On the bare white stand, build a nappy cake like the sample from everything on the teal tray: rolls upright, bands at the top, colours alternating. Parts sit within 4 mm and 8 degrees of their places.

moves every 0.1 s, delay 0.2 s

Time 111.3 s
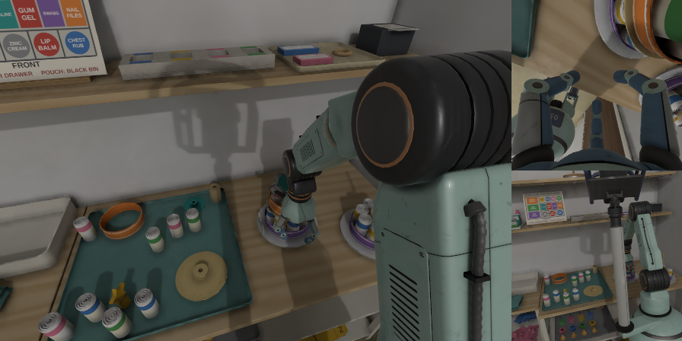C539 R523646358505600497596496527058t500463646i532518647m468519647e534524298

R436500477498500502500
R436500477498500502500
R437500477498500502500
R437501477498501503500
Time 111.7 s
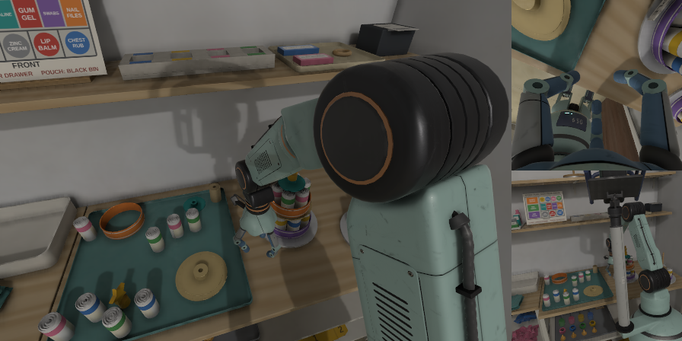C539 R496646348503600495596498527058t500463646i532518647m468519647e525525295

R436501477498501503500
R437500478498500502500
R437501477498500502500
R437501478
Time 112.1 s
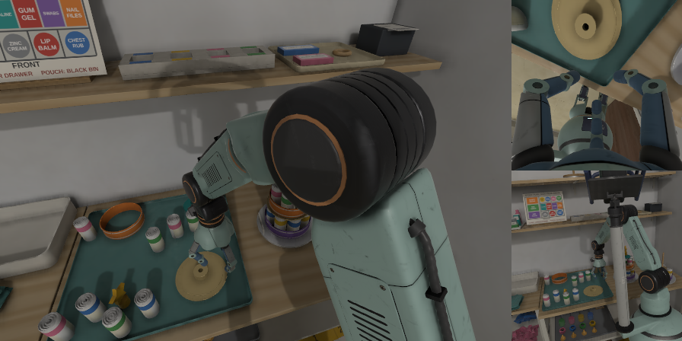C539 R469646338502600493597500526058t500463646i532518647m468519647e514528294

R438501478498500502500
R441502479498500503500
R448505481
R459508485499500502500
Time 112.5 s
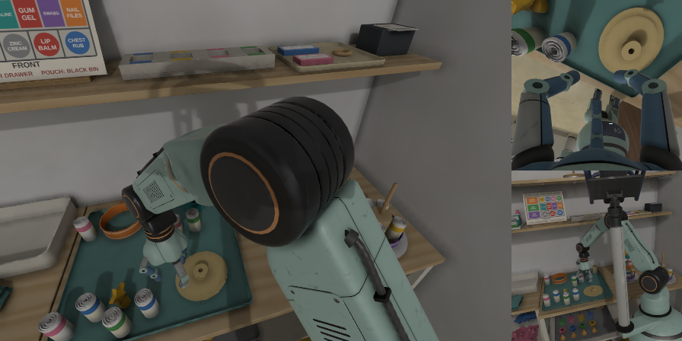C539 R442647328500600491597503526058t500463646i532518647m468519647e501535293

R470509489
R481508493
R491507497
R497505499
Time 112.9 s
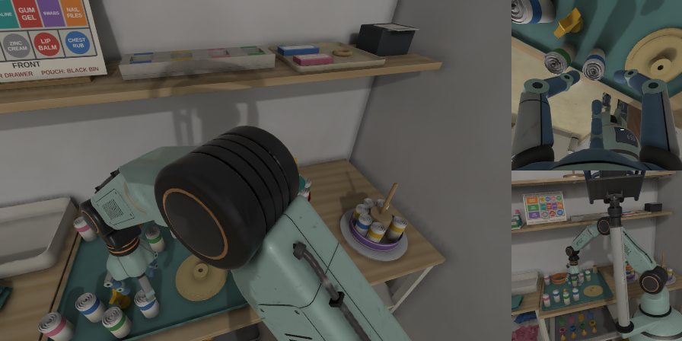C539 R429650323498599490596504526058t500463646i532518647m468519647e493541293

hold
hold
hold
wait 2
R500505501499501500500
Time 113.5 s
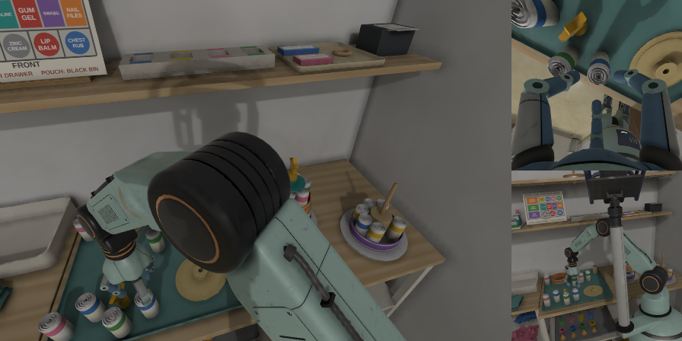C539 R428652323498599490596505526058t500463646i532518647m468519647e492542293

R501510501
R501515500
R500519500
R500517500
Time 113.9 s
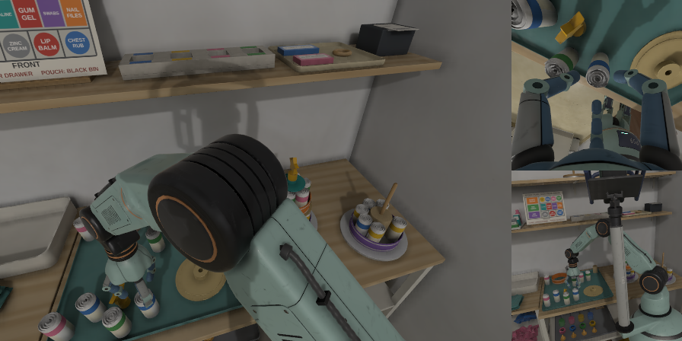C539 R428655323498599489597505525058t500463646i532518647m468519647e491544294

R500512500
hold
hold
R500500500
